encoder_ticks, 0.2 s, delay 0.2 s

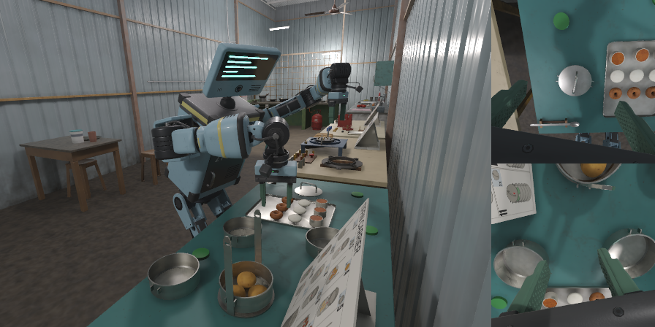R joints 127 43 -94 76 102 -95 93, 581 -303 207, -5 8 -100, -87 -50 0, 60. L joints 147 48 -92 87 -69 111 -137, 498 306 372, 0 0 -100, 0 -100 0, 110. Torso joints 417. Base. Camera 986 -897 534, -63 72 -28, 76 65 -3
3496,2541,974,2913,3214,963,3111,60,3721,2589,996,3036,1259,3316,487,110,417,0,0,2048

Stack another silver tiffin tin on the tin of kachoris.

3476,2423,953,2929,3196,1027,3321,60,3728,2587,999,3033,1261,3322,487,110,414,0,0,2048
